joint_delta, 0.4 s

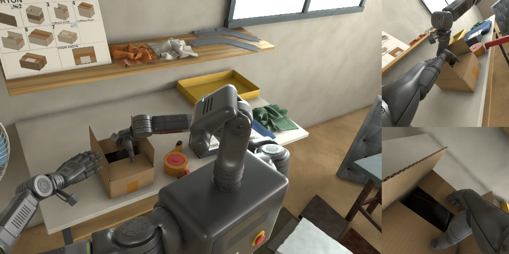R joints 76 24 -83 91 41 -78 73, 562 -60 914, 0 1 -100, 100 -7 0, 96, tips 15 -10 123, 21 106 124, 4 107 125, -13 107 121, -28 104 102. L joints 70 70 -80 114 115 -28 -41, 440 167 974, 19 -37 -91, -43 80 -42, 29, tips 55 -104 74, 26 -141 100, 4 -153 102, -18 -145 97, -39 -122 87. Torso joints 310. Base. Camera -310 439 1805, 57 -56 -60, -64 -76 10

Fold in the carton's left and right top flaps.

R496495497491496496507500t503501500i500501499m499499500r500500500l500500500 L354385652321735424174500t499500500i501498497l500498497 B500500500
